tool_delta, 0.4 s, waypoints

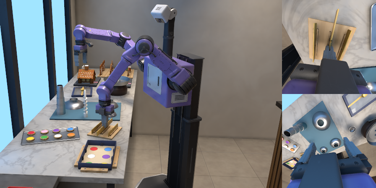R -396 412 1915, 0 100 0, 32 0 95, 94. L -184 677 1492, 0 100 0, -95 0 30, 2. Base. Camera 723, 1 31 95, 100 -3 0

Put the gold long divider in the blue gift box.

R501501501500500499500 L567479460500500500498 B500500500
